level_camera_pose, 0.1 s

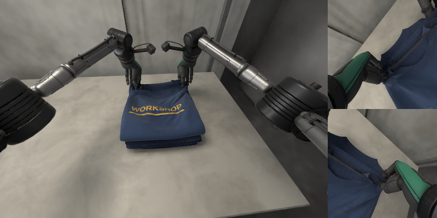R 93 361 520, 4 95 -31, -10 31 94, 1, tips 13 36 124, 21 52 126, 4 53 128, -13 47 121, -28 49 109. L -121 362 498, -4 95 -31, -12 -31 -94, 0, tips 18 -35 125, 21 -52 126, 2 -48 126, -13 -47 122, -27 -49 109. Base. Head -6 36. Camera 457, 1 72 70, 100 -2 0
R523590380504595469490531594001t500500500i500500500m500500500r500500500l500500500 L470591375496595469488469406000t500500500i500500500m500500500r500500500l500500500 B500500500 E500500

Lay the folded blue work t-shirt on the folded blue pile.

R523591380504595468490532594000t507539480i497476488m501484491 L470591375496595468488468406000t502460479i496525488m503511493
